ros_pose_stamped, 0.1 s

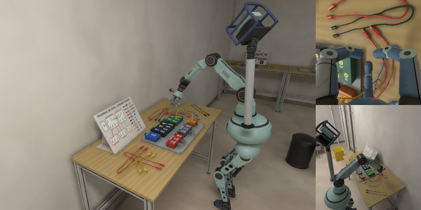R 604 26 916, 29 38 -88, -44 -76 -48, 22, tips 0 -19 133, 16 10 132, -16 10 133. Base. Camera -194 1598 1661, 48 -78 -39, -85 -52 0
pose: {position: {x: 0.6044, y: 0.0258, z: 0.9164}, orientation: {x: -0.933, y: 0.259, z: -0.094, w: 0.230}}
gripper: {position: 0.0220}
thumb: {thumb_x: 0.0000, thumb_y: -0.0188, thumb_z: 0.1326}
index: {index_x: 0.0164, index_y: 0.0096, index_z: 0.1325}
middle: {middle_x: -0.0164, middle_y: 0.0099, middle_z: 0.1326}
base: {forward: 0.0000, left: 0.0000, turn_left: 0.000}

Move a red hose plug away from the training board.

pose: {position: {x: 0.6207, y: 0.0176, z: 0.8917}, orientation: {x: -0.917, y: 0.291, z: -0.099, w: 0.256}}
gripper: {position: 0.0223}
thumb: {thumb_x: 0.0000, thumb_y: -0.0194, thumb_z: 0.1317}
index: {index_x: 0.0170, index_y: 0.0094, index_z: 0.1325}
middle: {middle_x: -0.0163, middle_y: 0.0099, middle_z: 0.1327}
base: {forward: 0.0000, left: -0.0001, turn_left: 0.000}
